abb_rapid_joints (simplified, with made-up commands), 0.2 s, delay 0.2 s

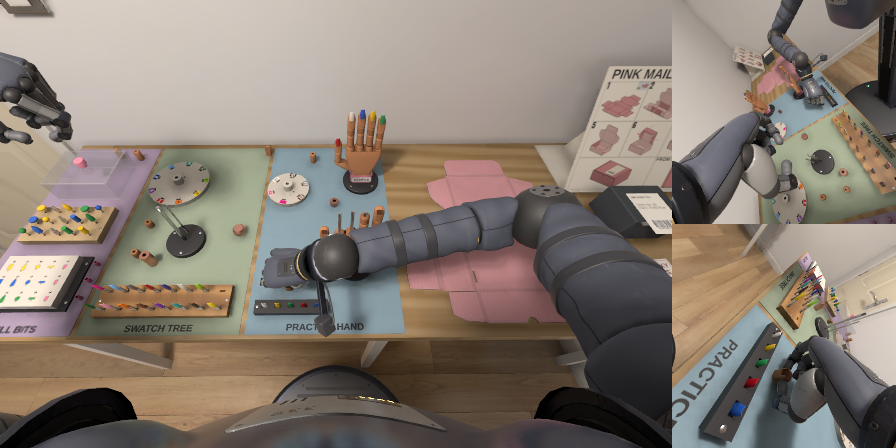R joints 65 18 -102 113 36 -49 15, 357 103 8, 26 0 -97, -1 100 0, 7, tips 17 31 106, 18 61 108, 6 44 72, -10 40 64, -21 39 58. L joints 84 77 -59 87 124 -101 -64, 440 409 323, 0 0 -100, -9 100 0, 14, tips 17 -26 106, 17 -68 108, 7 -44 74, -10 -40 66, -21 -39 60. Torso joints 692. Base. Head 0 56. Camera 121 0 589, 56 0 -83, 0 -100 0
T_ROB_R: MoveAbsJ [65.1,17.6,-102.2,113.1,36.2,-49.0,15.1], v10, fine, tool0;
T_ROB_R: g_MoveTo 6.7;
T_ROB_R: Set_thumb [17.3,30.7,105.5];
T_ROB_R: Set_index [18.0,61.3,107.5];
T_ROB_R: Set_middle [6.4,43.5,72.0];
T_ROB_R: Set_ring [-10.1,39.9,64.0];
T_ROB_R: Set_little [-21.1,39.2,57.7];
T_ROB_L: MoveAbsJ [83.8,76.7,-59.3,87.3,123.7,-100.9,-63.9], v10, fine, tool0;
T_ROB_L: g_MoveTo 14.4;
T_ROB_L: Set_thumb [17.2,-26.1,106.2];
T_ROB_L: Set_index [17.2,-67.6,107.6];
T_ROB_L: Set_middle [6.6,-43.5,74.1];
T_ROB_L: Set_ring [-9.8,-40.0,65.8];
T_ROB_L: Set_little [-21.1,-38.9,59.6];
Set_torso [692.1];
Set_base [0.0,0.0,0.0];
Set_head [-0.1,56.0];

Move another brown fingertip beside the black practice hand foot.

T_ROB_R: g_MoveTo 1.8;
T_ROB_R: Set_thumb [17.9,33.5,105.5];
T_ROB_R: Set_index [18.8,58.1,106.9];
T_ROB_R: Set_middle [6.4,43.5,68.2];
T_ROB_R: Set_ring [-10.2,39.9,61.1];
T_ROB_R: Set_little [-21.1,39.2,55.0];
T_ROB_L: g_MoveTo 14.5;
T_ROB_L: Set_thumb [17.1,-26.6,106.2];
T_ROB_L: Set_index [17.1,-67.6,107.5];
T_ROB_L: Set_middle [6.6,-43.6,74.2];
T_ROB_L: Set_ring [-9.9,-39.9,65.7];
T_ROB_L: Set_little [-20.9,-38.9,59.7];
